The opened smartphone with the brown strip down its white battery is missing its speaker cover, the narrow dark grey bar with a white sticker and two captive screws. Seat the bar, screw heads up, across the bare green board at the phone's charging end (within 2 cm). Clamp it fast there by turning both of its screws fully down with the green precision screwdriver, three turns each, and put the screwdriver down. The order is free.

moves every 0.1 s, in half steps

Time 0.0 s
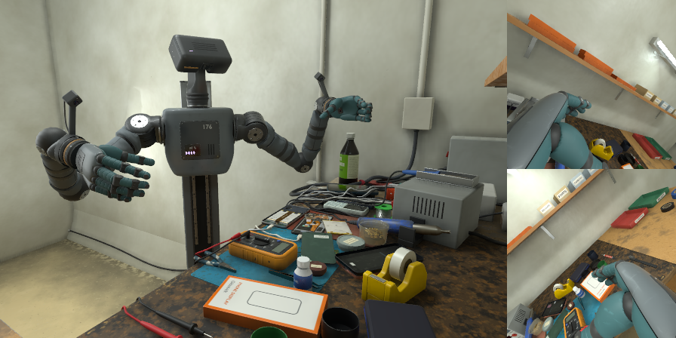C513 R449534404594528521521506402096t515488623i521606624m504606625r487607622l472604602e377560466 L564512480461524411413523544096t515512623i521394624m504394625r487393622l472396602e549565564

R500504497 L499502496
Rm500498500
Ri498500500m500481499r500489501l500498501
R499502496i496500500m500456485r500458494l502476507
Ri495500500m502445462r502437467l506446496
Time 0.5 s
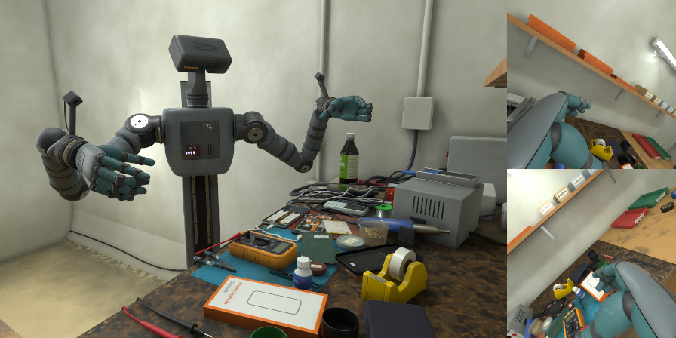C513 R449534404594528521521506402086t515488623i518605624m504572617r487577620l473589608e377560466 L563511480461524411413523544096t515512623i521394624m504394625r487393622l472396602e549565564

Rm502459456r503449447l507439468
Ri498500500m502482469r502477457l505461455
Rl501489465
Rm500499494l500500486
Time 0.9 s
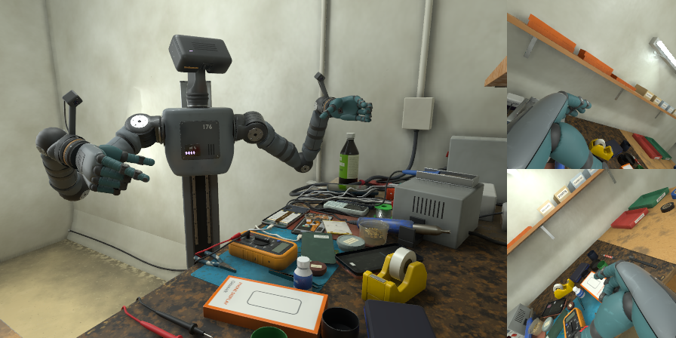C513 R449534404594528521521506402072t515488623i516605624m506543578r490539571l478538564e377560466 L563511480461524411413523544096t515512623i521394624m504394625r487393622l472396602e549565564

Rm500500495r500500498l501500496
R499498498r500500498l501500498 L500498497
R499484498r500500498l501500498e494482505 L500484497e496486501
R499466496r500500498e494464505 L499466498e496468501
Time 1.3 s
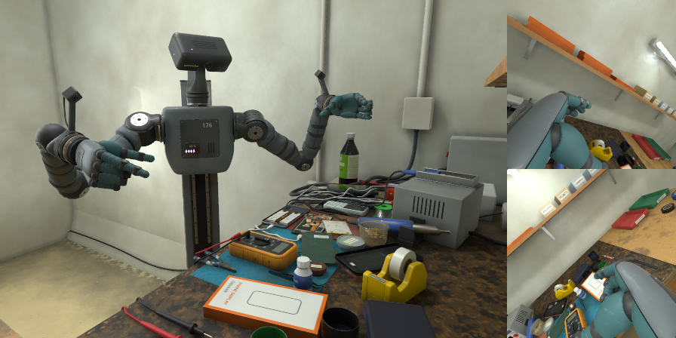C513 R449531404594528521521506402072t515488623i515605624m506543574r490539569l479538561e377559466 L564508480461524411413523544096t515512623i521394624m504394625r487393622l472396602e549563563

R499456496l500500499e492454503 L498454497e498458501
R499456496r500500498e494454502 L499452496e503456500
R499458496r500501499l500501499e494458502 L500456497e500458500
R500468497r500501499e493464508 L500468497e494468502
